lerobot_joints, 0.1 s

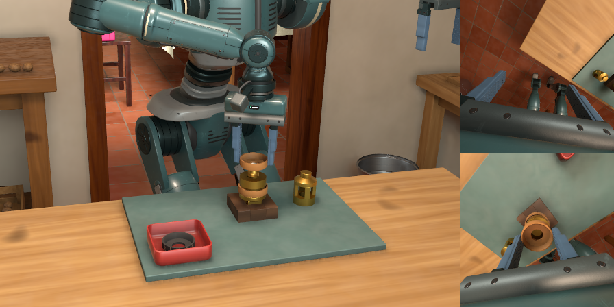R joints 106 50 -112 104 -83 78 -82, 457 -238 129, 1 0 -100, -73 -69 -1, 53. L joints 121 36 -106 80 -67 97 -138, 511 210 312, 0 0 -100, 0 -100 0, 110. Torso joints 372. Base. Camera 1346 -964 605, -74 56 -38, 59 81 3
{"right_j1.pos": 105.7, "right_j2.pos": 50.4, "right_j3.pos": -112.3, "right_j4.pos": 104.4, "right_j5.pos": -82.9, "right_j6.pos": 77.5, "right_j7.pos": -82.2, "right_grip.pos": 48, "left_j1.pos": 120.5, "left_j2.pos": 36.0, "left_j3.pos": -105.9, "left_j4.pos": 80.1, "left_j5.pos": -66.5, "left_j6.pos": 96.9, "left_j7.pos": -137.9, "left_grip.pos": 100, "t1.pos": 372.1, "forward.pos": 0.0, "left.pos": 0.0, "turn_left.pos": 0.0}

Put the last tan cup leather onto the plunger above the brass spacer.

{"right_j1.pos": 105.5, "right_j2.pos": 50.3, "right_j3.pos": -112.3, "right_j4.pos": 104.2, "right_j5.pos": -82.9, "right_j6.pos": 77.5, "right_j7.pos": -82.3, "right_grip.pos": 46, "left_j1.pos": 120.5, "left_j2.pos": 36.0, "left_j3.pos": -105.9, "left_j4.pos": 80.1, "left_j5.pos": -66.5, "left_j6.pos": 96.9, "left_j7.pos": -137.9, "left_grip.pos": 100, "t1.pos": 372.0, "forward.pos": 0.0, "left.pos": 0.0, "turn_left.pos": 0.0}
